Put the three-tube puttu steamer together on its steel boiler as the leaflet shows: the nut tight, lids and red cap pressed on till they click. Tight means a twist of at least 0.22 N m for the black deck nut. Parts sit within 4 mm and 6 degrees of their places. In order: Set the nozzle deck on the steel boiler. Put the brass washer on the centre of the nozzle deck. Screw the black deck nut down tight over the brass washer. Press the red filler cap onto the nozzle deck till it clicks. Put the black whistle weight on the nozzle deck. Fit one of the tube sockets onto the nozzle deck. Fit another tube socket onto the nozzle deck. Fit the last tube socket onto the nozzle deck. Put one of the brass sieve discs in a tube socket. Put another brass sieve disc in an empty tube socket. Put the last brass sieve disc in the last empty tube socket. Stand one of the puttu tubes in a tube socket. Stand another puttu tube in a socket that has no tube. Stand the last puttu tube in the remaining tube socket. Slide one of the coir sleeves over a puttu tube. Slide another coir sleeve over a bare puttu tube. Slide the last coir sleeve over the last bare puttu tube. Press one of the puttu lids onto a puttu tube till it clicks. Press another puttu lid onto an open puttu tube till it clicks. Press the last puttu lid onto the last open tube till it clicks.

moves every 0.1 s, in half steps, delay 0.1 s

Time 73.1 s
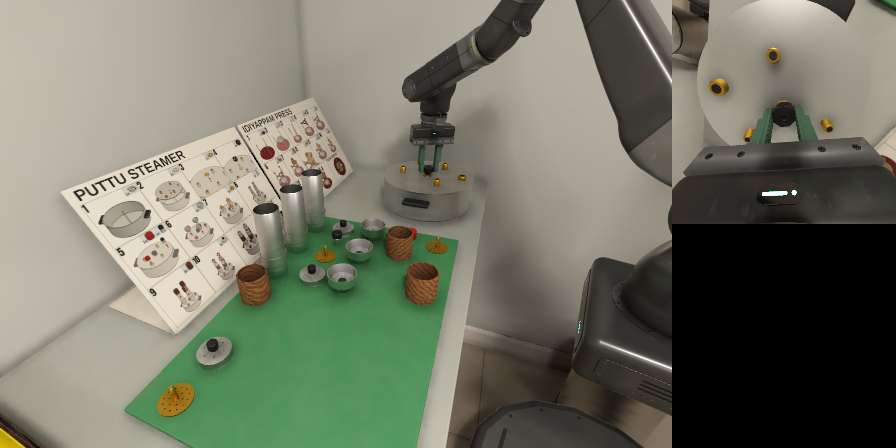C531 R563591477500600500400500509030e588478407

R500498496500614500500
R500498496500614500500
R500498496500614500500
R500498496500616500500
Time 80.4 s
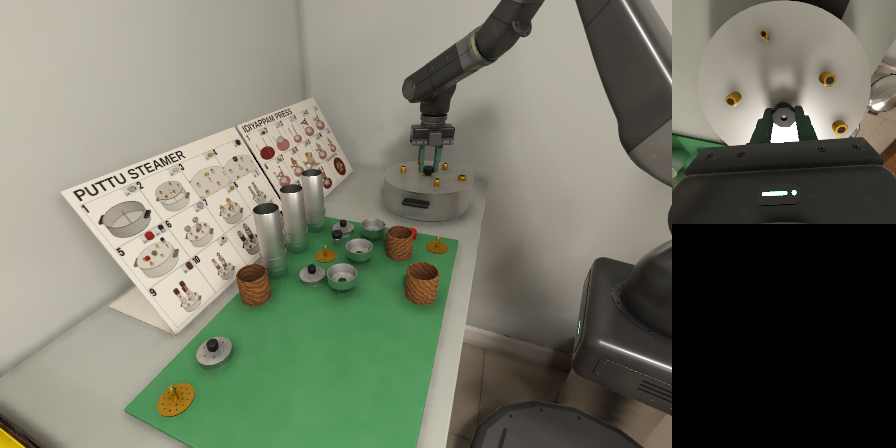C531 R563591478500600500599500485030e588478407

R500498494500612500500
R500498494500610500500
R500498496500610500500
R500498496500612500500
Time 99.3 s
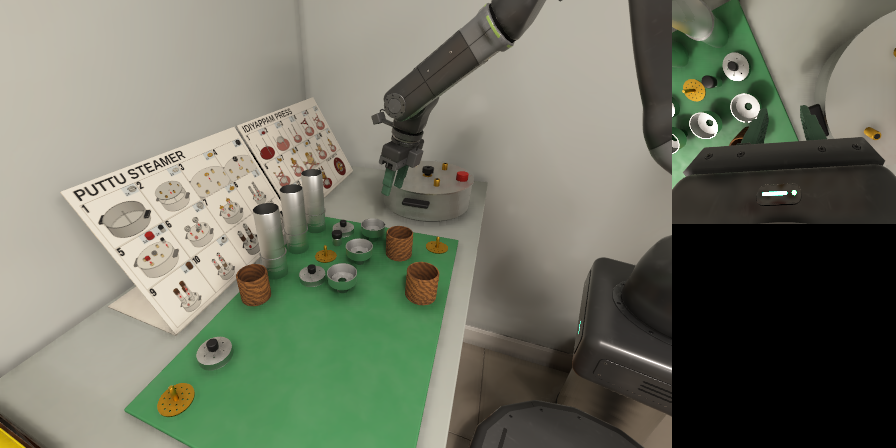C531 R529588439483597516567499574042e580465379

R408510452508514510500
R411510453508514510500
R416510456508514510500
R428514464507512508500
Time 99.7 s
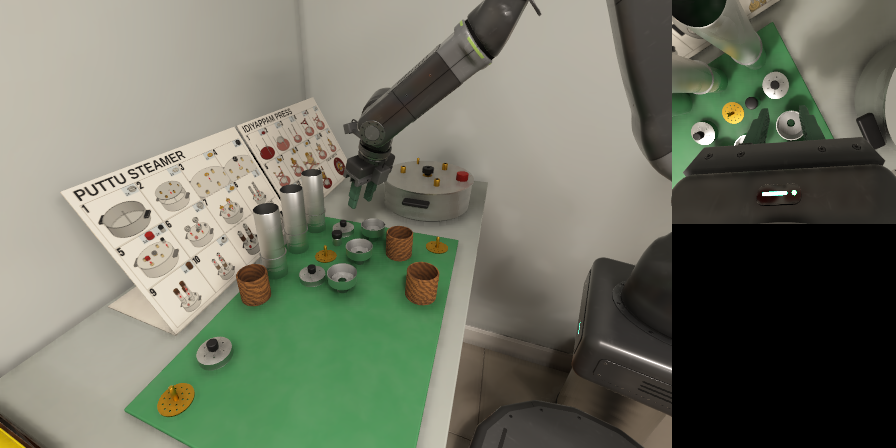C531 R510591430480595523574499567042e569470372

R446520472505510507500
R470526484503506503500
R488528492501502502500
R499516498
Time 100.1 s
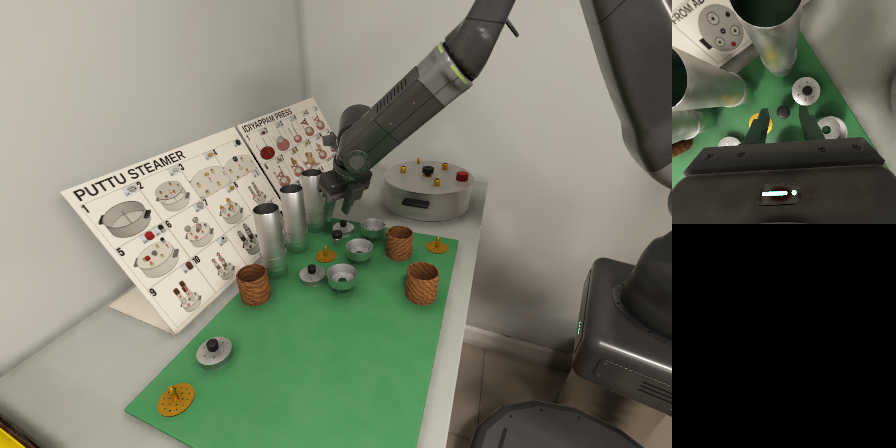C531 R495596422478593530580499560042e561475369

R502504499
hold
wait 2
R503498501
R503498503
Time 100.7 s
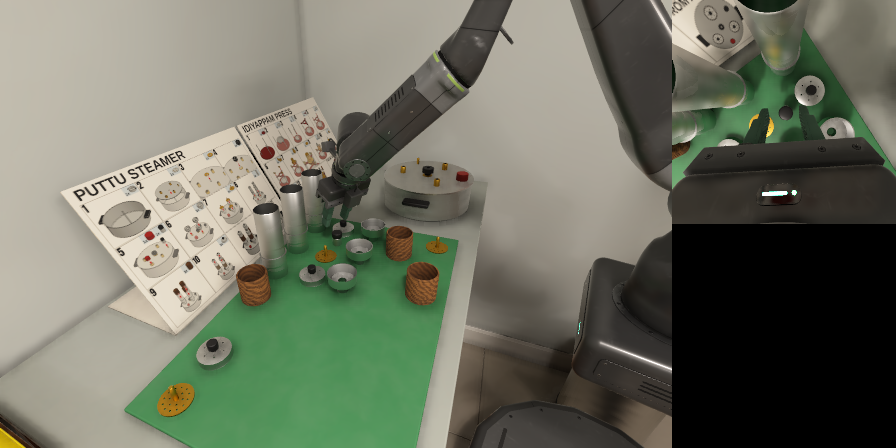C531 R495598422478593530580500560042e559476369

R503498503
hold
hold
R504514499
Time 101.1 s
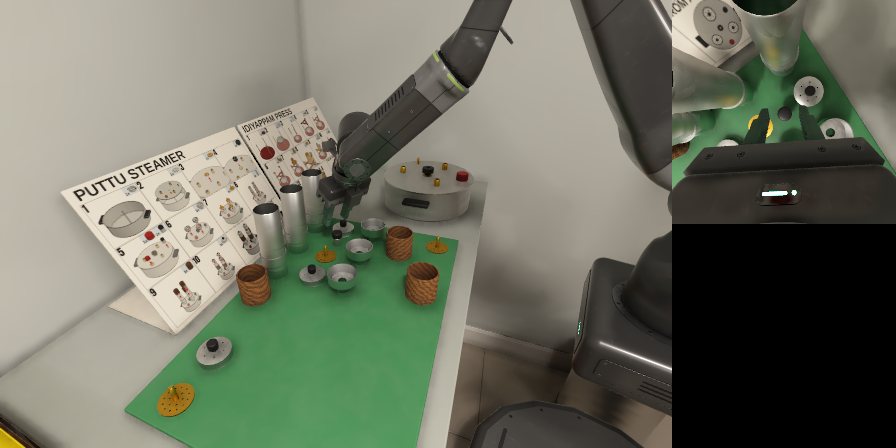C531 R495598423478593530580500560042e559476369

R504530499
R502542499
R502544499
R504536499
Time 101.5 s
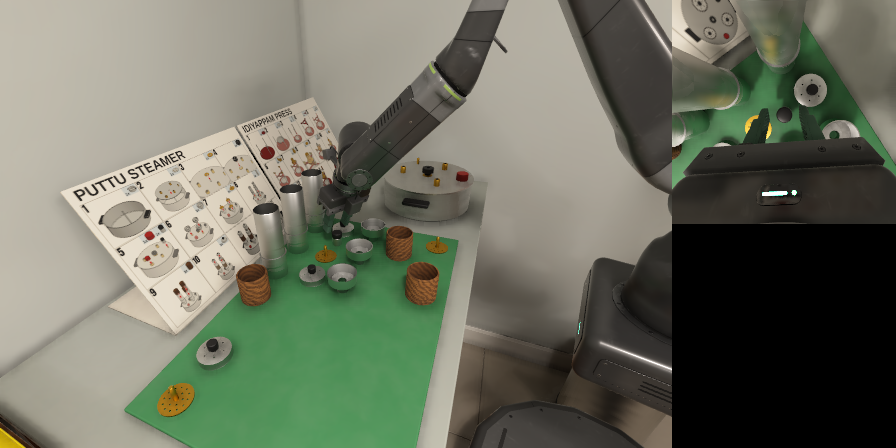C531 R495604422478593530580500560042e556479371

R504524499
hold
hold
R502498499
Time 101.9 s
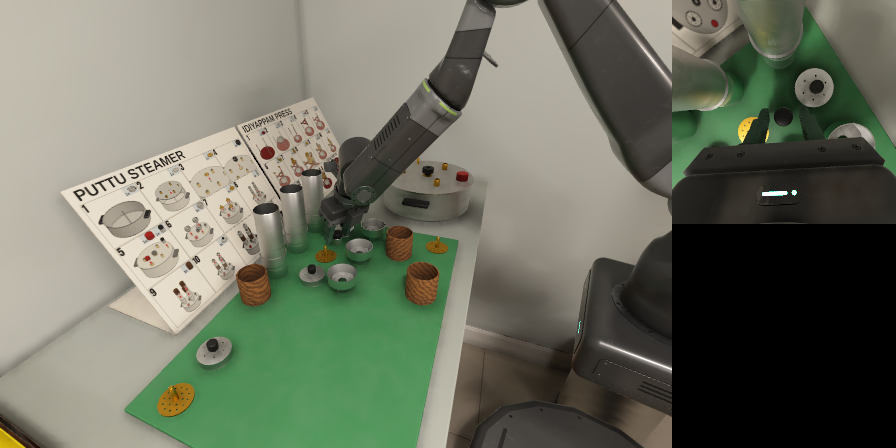C531 R495610422478593530580500560042e554483372

R502500499500500500460
R502500499500500500460
R502498499500500500460
R502498499500500500463
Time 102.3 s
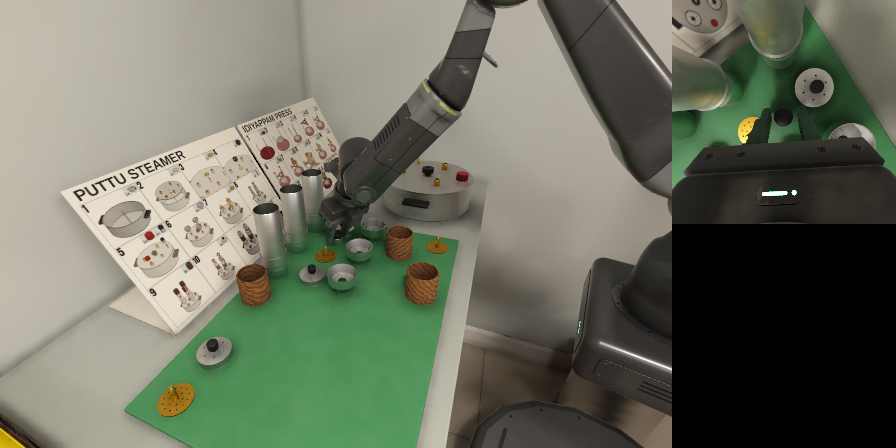C531 R495610422478593530580500560026e554483372

hold
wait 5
R503476501
R503452503
R511428511500498500500
